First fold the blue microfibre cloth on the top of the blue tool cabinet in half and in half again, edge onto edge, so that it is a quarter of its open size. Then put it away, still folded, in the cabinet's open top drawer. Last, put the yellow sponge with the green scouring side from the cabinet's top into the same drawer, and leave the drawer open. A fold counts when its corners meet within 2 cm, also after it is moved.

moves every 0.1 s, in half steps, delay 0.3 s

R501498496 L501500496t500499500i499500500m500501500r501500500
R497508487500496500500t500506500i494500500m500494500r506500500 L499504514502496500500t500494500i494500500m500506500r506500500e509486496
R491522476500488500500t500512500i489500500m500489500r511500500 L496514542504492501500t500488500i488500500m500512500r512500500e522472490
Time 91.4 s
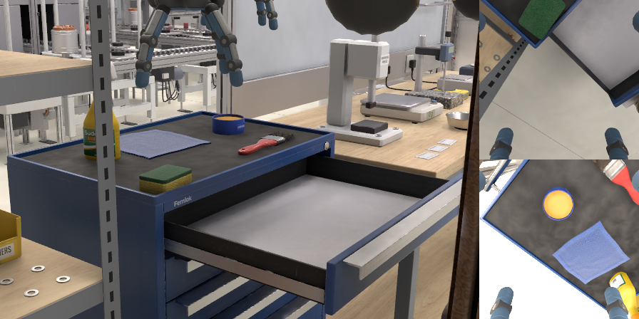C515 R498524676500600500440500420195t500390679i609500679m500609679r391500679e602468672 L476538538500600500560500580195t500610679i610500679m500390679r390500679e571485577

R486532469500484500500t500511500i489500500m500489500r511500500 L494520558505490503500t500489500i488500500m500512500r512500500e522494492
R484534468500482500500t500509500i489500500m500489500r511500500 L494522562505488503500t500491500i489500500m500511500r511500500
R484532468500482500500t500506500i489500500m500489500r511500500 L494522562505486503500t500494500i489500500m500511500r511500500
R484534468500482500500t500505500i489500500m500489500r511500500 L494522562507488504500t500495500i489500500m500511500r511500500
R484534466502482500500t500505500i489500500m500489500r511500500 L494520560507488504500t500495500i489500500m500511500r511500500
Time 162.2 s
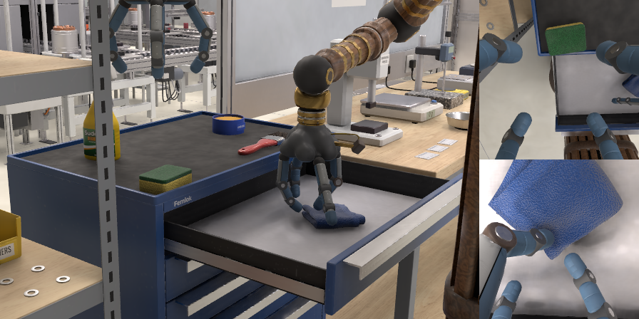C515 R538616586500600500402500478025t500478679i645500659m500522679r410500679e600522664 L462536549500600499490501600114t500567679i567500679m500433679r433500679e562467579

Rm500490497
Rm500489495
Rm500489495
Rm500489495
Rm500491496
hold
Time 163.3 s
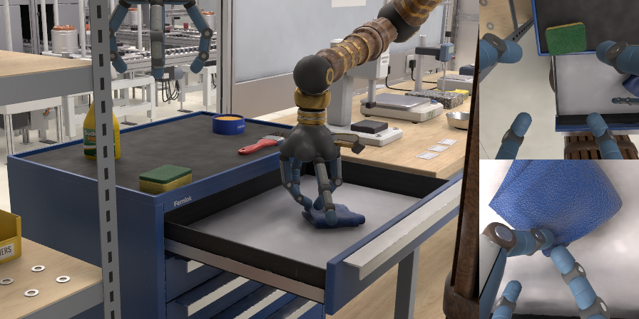C515 R538616585500600500402500478002t500478679i645500659m500500671r410500679e600522664 L462536549500600499490501600114t500567679i567500679m500433679r433500679e562467579

R497486493500494500500
R495490493500490500500
R493494493500488500500
R493498493500488500500
R493502493500490500500
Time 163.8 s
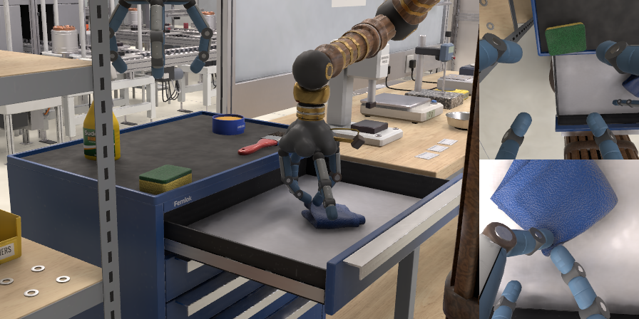C515 R537613585500600500403500475002t500478679i645500659m500499670r410500679e599520665 L462536549500600499490501600114t500567679i567500679m500433679r433500679e562467579

R497502493500494500500
hold
R500498498
hold
hold
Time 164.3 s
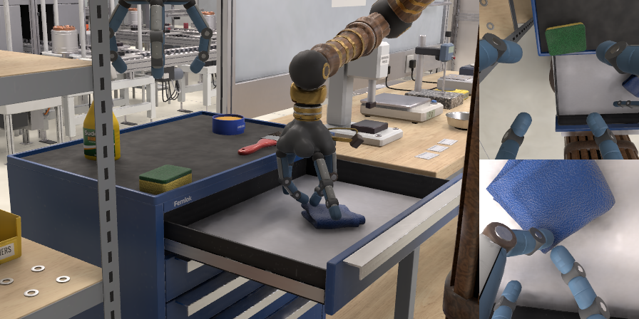C515 R536613584500600500406500466002t500478679i645500659m500499670r410500679e595519665 L462536549500600499490501600114t500567679i567500679m500433679r433500679e562467579

hold
hold
R500498498502500500500
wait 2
Rm500505505
Rm500510503
hold
Rm500508501
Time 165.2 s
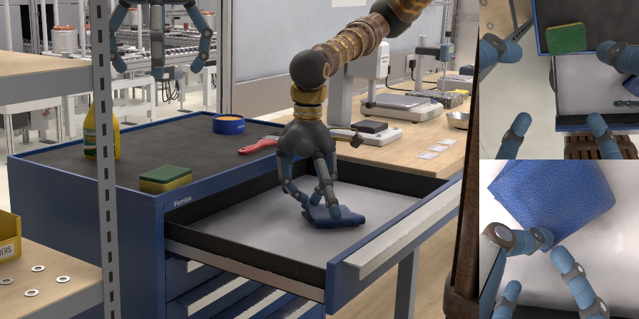C515 R536613584500600500406500467002t500478679i645500659m500499671r410500679e595519665 L462536549500600499490501600114t500567679i567500679m500433679r433500679e562467579

Rm500511504
Rm500513505
Rm500511504
hold
hold
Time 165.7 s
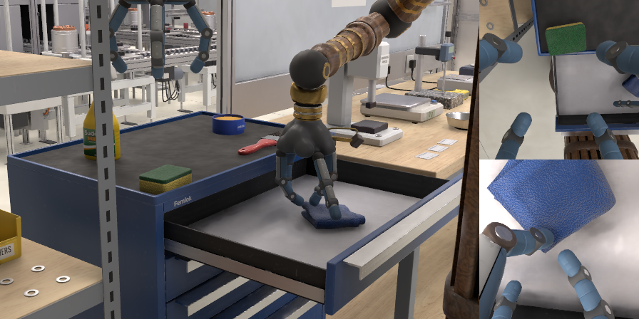C515 R536613584500600500406500467016t500478679i645500659m500513675r410500679e595519665 L462536549500600499490501600114t500567679i567500679m500433679r433500679e562467579

hold
R509492504500510500500
R516490509500520500500
R513500509500518500500
R507514504500510500500
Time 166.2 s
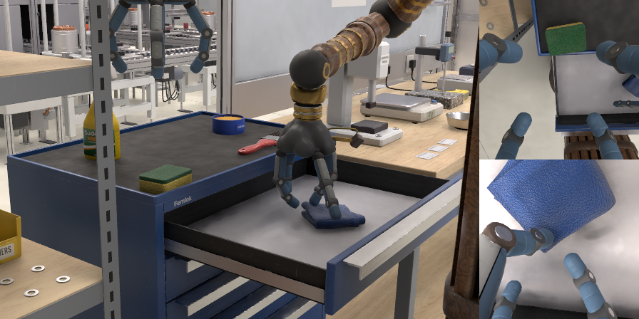C515 R536613584500600500405500468025t500478679i645500659m500522678r410500679e595519665 L462536549500600499490501600114t500567679i567500679m500433679r433500679e562467579

R504522501
R500522498
R501512496
R500504498
R500500498
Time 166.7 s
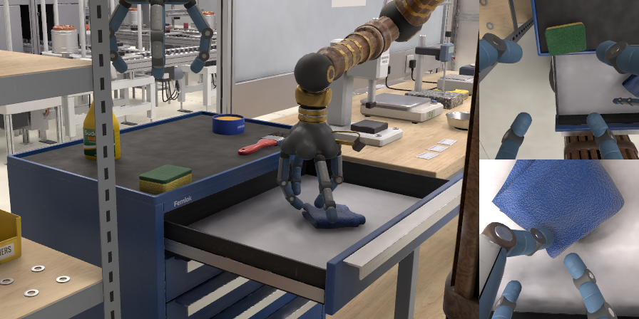C515 R538616586500600500402500478025t500478679i645500659m500522678r410500679e601521665 L462536549500600499490501600114t500567679i567500679m500433679r433500679e562467579

hold
Rt500502500m500498500
Rt500511500m500492500
hold
Rt500512498m500492499
Rm500492499
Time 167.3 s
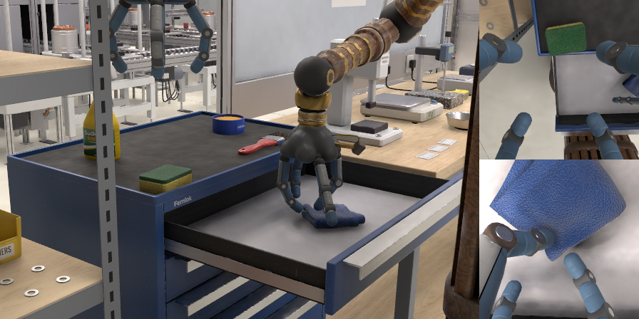C515 R538617586500600500402500478023t500479679i645500659m500521679r410500679e601522664 L462536549500600499490501600114t500567679i567500679m500433679r433500679e562467579

Rt500504499m500492499
hold
hold
hold
hold
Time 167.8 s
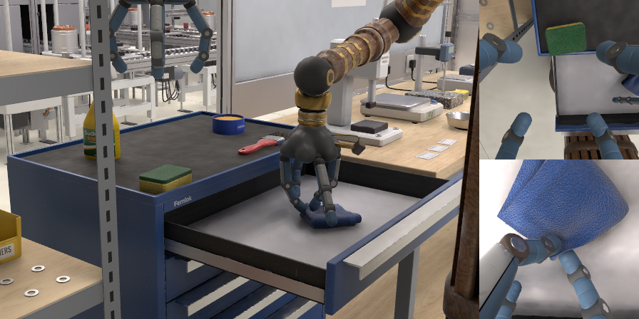C515 R538617586500600500402500478003t500490679i645500659m500513680r410500679e601522664 L462536549500600499490501600114t500567679i567500679m500433679r433500679e562467579

R500496498
R500490498
R500486498
R499484496500498500500
R497484495500496500500
R495484495500492500500
R495488493500490500500
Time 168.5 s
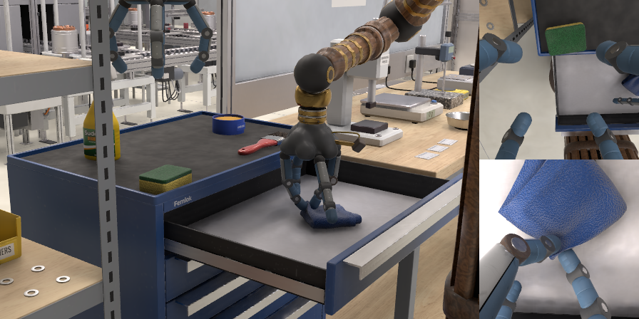C515 R538615586500600500402500478003t500489679i645500659m500512680r410500679e601521665 L462536549500600499490501600114t500567679i567500679m500433679r433500679e562467579

R494494491500488500500
R491498492500488500500
R493500494500492500500
R497500495500496500500
R501498496
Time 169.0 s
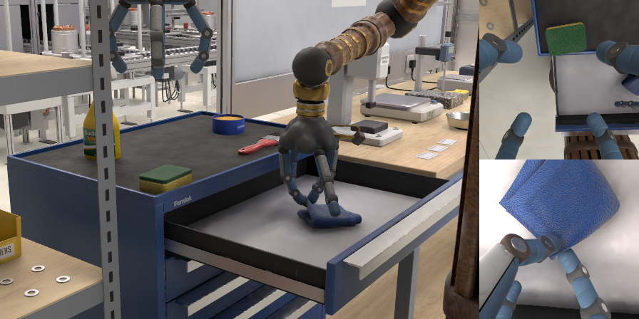C515 R537612585500600500404500470003t500489679i645500659m500512680r410500679e598519665 L462536549500600499490501600114t500567679i567500679m500433679r433500679e562467579

hold
R501498496
hold
hold
hold
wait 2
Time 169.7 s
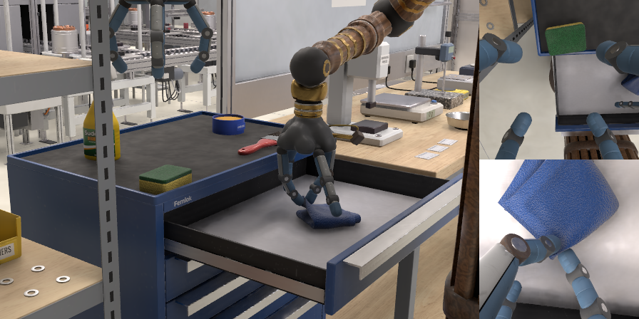C515 R536612585500600500406500467003t500489679i645500659m500512680r410500679e596518665 L462536549500600499490501600114t500567679i567500679m500433679r433500679e562467579

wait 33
R499492494502498500500
R498486491502496500500
R496486489500494500500
R496492489
R497504493500498500500
R496514497
R496518497
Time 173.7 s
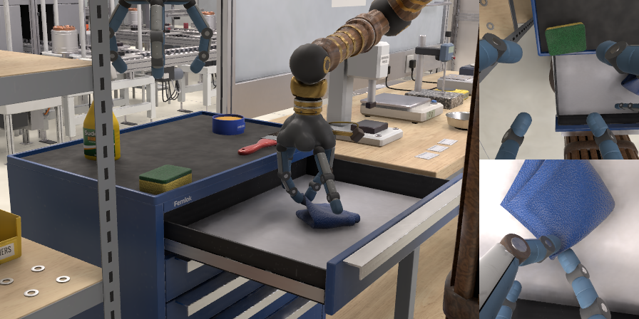C515 R535610584500600500407500464003t500489679i645500659m500512680r410500679e594518665 L462536549500600499490501600114t500567679i567500679m500433679r433500679e562467579

R498518498
R498516498
R498514498
hold
hold
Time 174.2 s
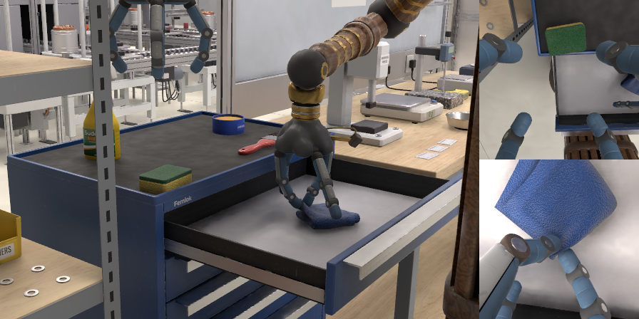C515 R534614583500600500407500463003t500489679i645500659m500512680r410500679e594519664 L462536549500600499490501600114t500567679i567500679m500433679r433500679e562467579

hold
Rt500496500m500508501
hold
hold
Rm500508501
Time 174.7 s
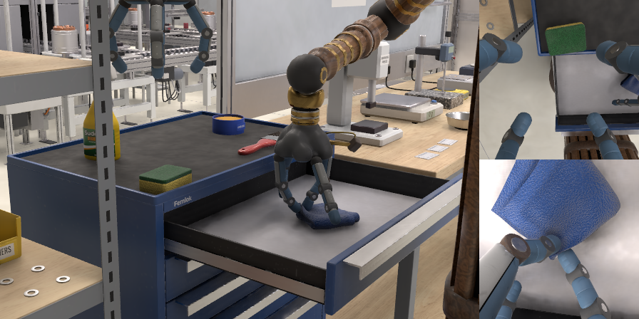C515 R534615583500600500407500463003t500489679i645500659m500512680r410500679e594520664 L462536549500600499490501600114t500567679i567500679m500433679r433500679e562467579

Rm500508500
Rm500508500
Rm500508500
Rm500506500
Rm500503499
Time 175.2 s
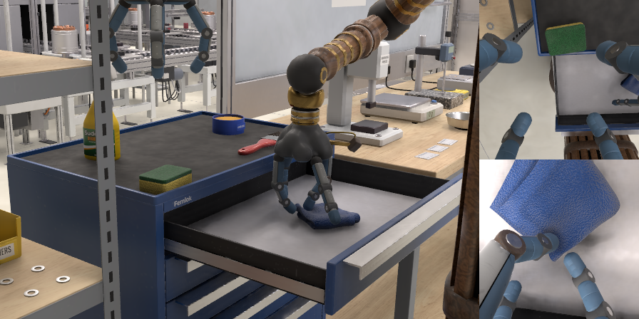C515 R534615583500600500407500463018t500486679i645500659m500524681r410500679e594520664 L462536549500600499490501600114t500567679i567500679m500433679r433500679e562467579

Rm500501498
hold
hold
R500488498e495488505
R500474498
R502464498
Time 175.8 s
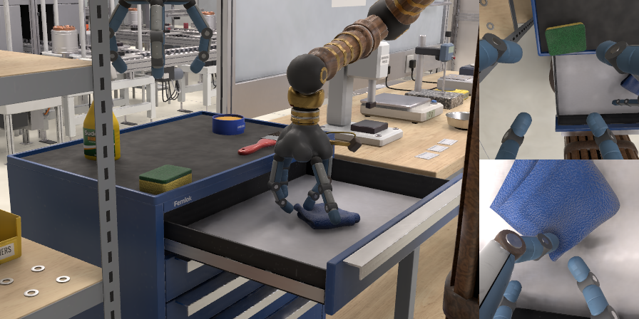C515 R534615583500600500407500463024t500486679i645500659m500530679r410500679e594520664 L462536549500600499490501600114t500567679i567500679m500433679r433500679e562467579

R506458499
R513442505
R522428513
R527424516
R527430516
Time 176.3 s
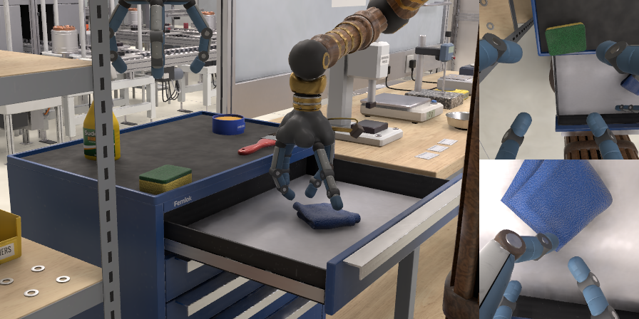C515 R535607584500600500407500463025t500485679i645500659m500530679r410500679e594516666 L462536549500600499490501600114t500567679i567500679m500433679r433500679e562467579

R516458509
hold
R500500498
hold
R502492500t500490500m500495500r471500495 L501502496500502500500
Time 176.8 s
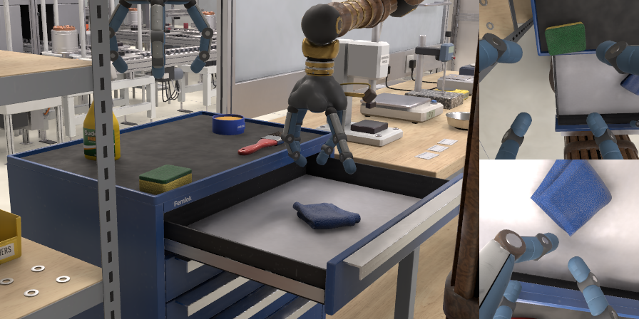C515 R541591588499600500407499463025t500485679i645500659m500530679r410500679e600506671 L463536549500600499490501600114t500567679i567500679m500433679r433500679e562467579

R508464520t500484500m500501500r452500485e520460514 L502518498500514500500
R514434544t500482500m500505500r454500482 L502536500500528500500
R513428556m500507500r474500486 L502542502500534500500
R510434563r488500492 L502542502502534500500
R505440568r492500494 L502544502502532500500
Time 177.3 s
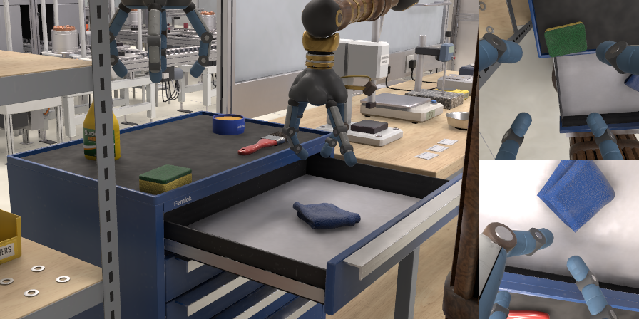C515 R542585591500600500407500463035t500474679i645500659m500528679r375500672e602502672 L462539549500600499498501600114t500567679i567500679m500433679r433500679e562468579

R499448573 L502546502502528500500
R492454580 L502546502502526500500
R485458585 L500544500500524500500
R479466585 L500542500500522500500
R472472586502500500500e525466499 L502540502502520500500
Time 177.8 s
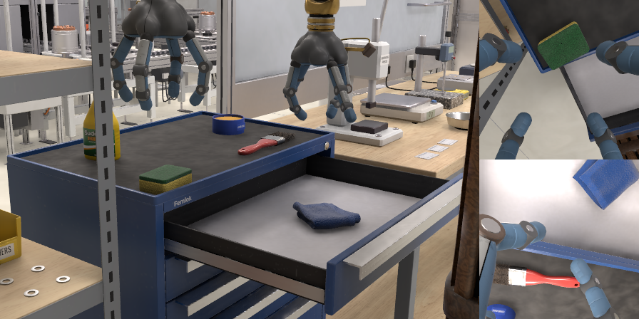C515 R543568611500600500407500463049t500466679i645500659m500535679r354500658e620484677 L463552551500600500529500596114t500567679i567500679m500433679r433500679e562474579

R470478588e518470500 L502538502502520500500
R469482581 L502536500500518500500
R482490547 L500520498500510500500
R495496513
L501498496
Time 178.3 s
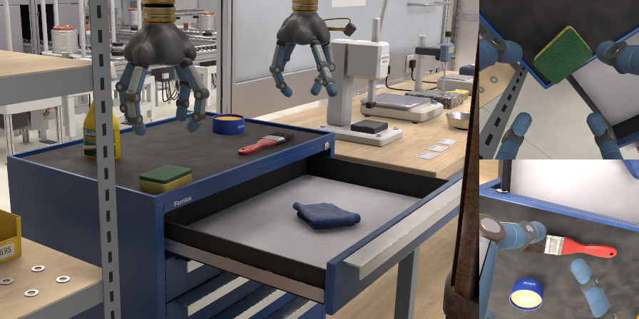C515 R536560636500600500407500463049t500466679i645500659m500535679r354500658e630474677 L463564552500600500548500588114t500567679i567500679m500433679r433500679e562482579

hold
hold
hold
L503532496
L507566497
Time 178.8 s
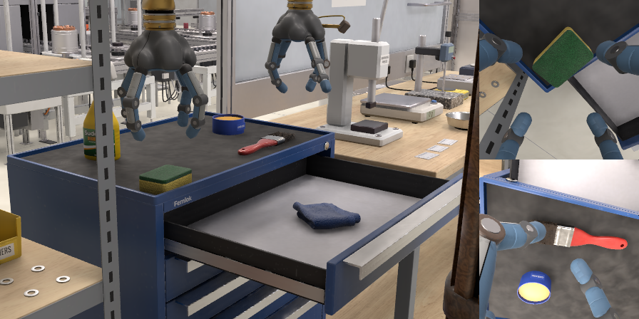C515 R535560641500600500407500463049t500466679i645500659m500535679r354500658e631473677 L463566552500600500551500586114t500567679i567500679m500433679r433500679e563483579

L507574497
L505564497
L503550496
L501538496
L501532496502500500500
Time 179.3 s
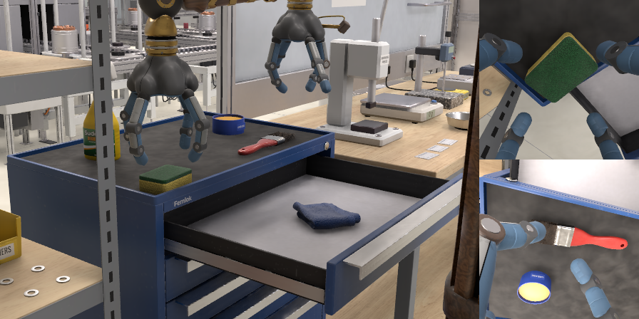C515 R535560641500600500407500463049t500466679i645500659m500535679r354500658e631473677 L464579553500600499551500586114t500567679i567500679m500433679r433500679e563490578

L500528498
L501516496
L501504496
hold
hold
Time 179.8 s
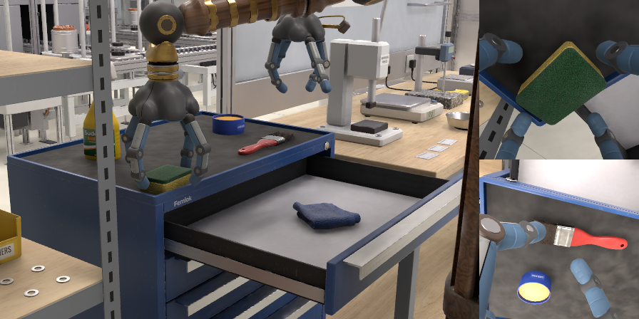C515 R535560641500600500407500463049t500466679i645500659m500535679r354500658e631473677 L464589552500600500551500586114t500567679i567500679m500433679r433500679e562496577

Li491500502r509500502
Li493500503r507500503
Li493500503r507500503
Li491500502r509500502
Li489500501r511500501
Li488500500r512500500
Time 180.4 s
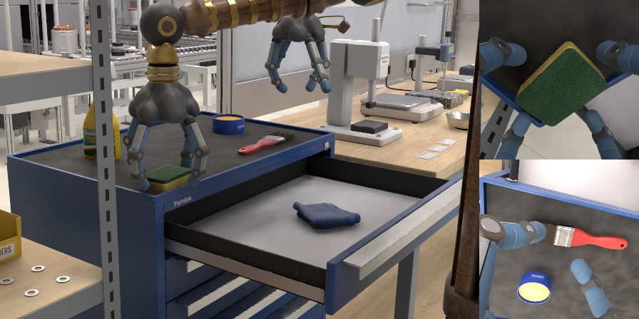C515 R535560641500600500407500463049t500466679i645500659m500535679r354500658e631473677 L464590552500600500551500586114t500567679i561500681m500433679r439500681e562496577

Li487500499r513500499
Li487500498r513500498
Li487500498r513500498
Li487500498r513500498
Li490500498r511500498
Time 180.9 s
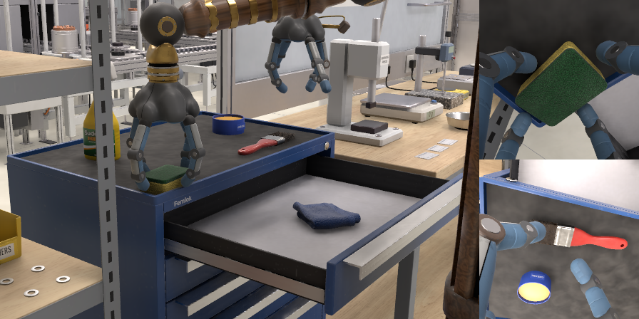C515 R535560641500600500407500463049t500466679i645500659m500535679r354500658e631473677 L464590552500600500551500586114t500567679i546500682m500433679r454500682e562496577

hold
hold
L500496498
L500482498
L500464498
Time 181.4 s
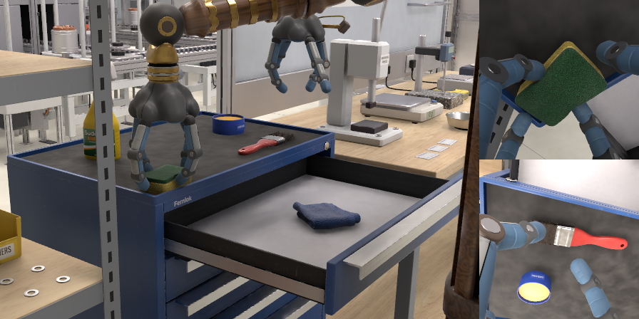C515 R535560641500600500407500463049t500466679i645500659m500535679r354500658e631473677 L464589552500600500551500586115t500567679i535500681m500433679r465500680e562496577

L506442501
L509430506
L507452506
L502484500
hold
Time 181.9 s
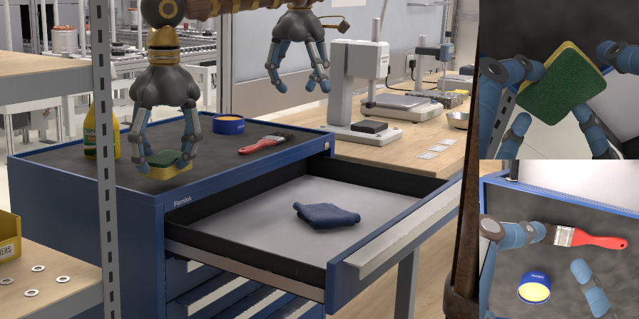C515 R534560641500600500407500463049t500466679i645500659m500535679r354500658e631473677 L465580553500600501551500586115t500567679i535500681m500433679r466500680e564492577

hold
hold
hold
Le502510498
Le505526495
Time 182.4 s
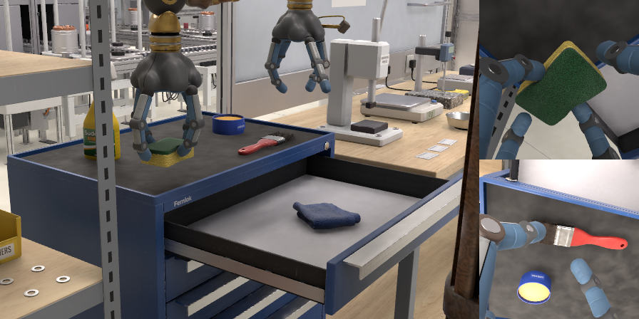C515 R534560641500600500407500463049t500466679i645500659m500535679r354500658e630473677 L465576554500600500551500586115t500567679i535500681m500433679r466500680e565488578

Le508540491
Le506542491
Le504540491
L510498492e513536488
L548496477e546516485
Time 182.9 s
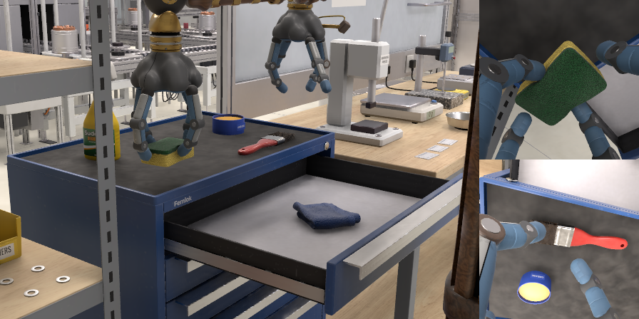C515 R535560641500600500407500463049t500466679i645500659m500535679r354500658e631473677 L465576554500600500551500586115t500567679i535500681m500433679r466500680e566493577

L585494464e580502477
L602492461e597508467
L604496460e602536449
L600506461e604538441
L597516463
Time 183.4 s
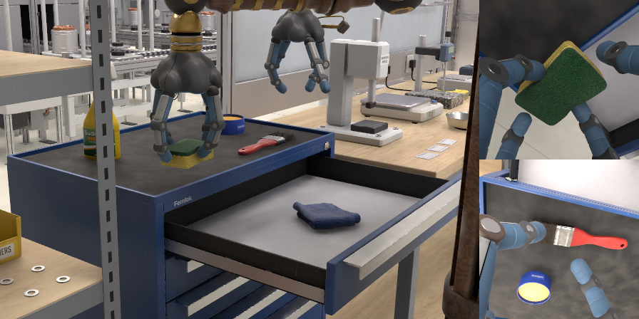C515 R534560641500600500407500463049t500466679i645500659m500535679r354500658e631473677 L478575549500600501551500586115t500567679i535500681m500433679r466500680e577500572

L595530464498500498500
L588544467
L573560472e567490450
L558576477e542478472
L540588484e523486486
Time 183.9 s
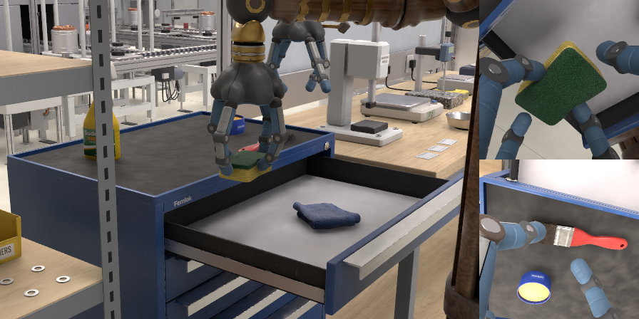C515 R534560641500600500407500463049t500466679i645500659m500535679r354500658e630473677 L505580540499600500551500586115t500567679i535500681m500433679r466500680e606505556

L527592489e505498497
L516584491e493504505
L511570494e489510504
L507550495e488502510
L503534496e490502508
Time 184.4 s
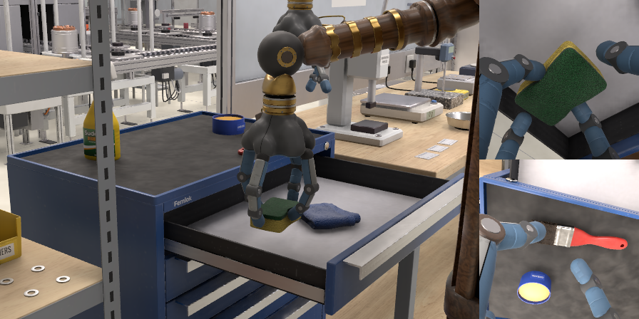C515 R535560641500600500407500463049t500466679i645500659m500535679r354500658e630473677 L518603535500600500551500586115t500567679i535500681m500433679r466500680e617503548

L500526498e491504506
L500524498e487496514
L499514496e489492514
L499502496
hold
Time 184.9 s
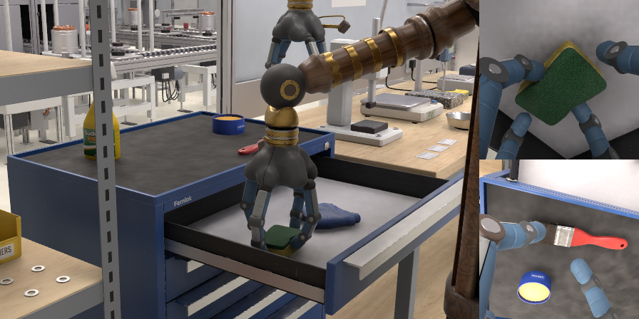C515 R535560641500600500407500463049t500466679i645500659m500535679r354500658e630473677 L519615535500600500551500586115t500567679i535500681m500433679r466500680e614505549

hold
Li508500499r492500499
hold
Li508500499r492500499
Li508500499r492500499
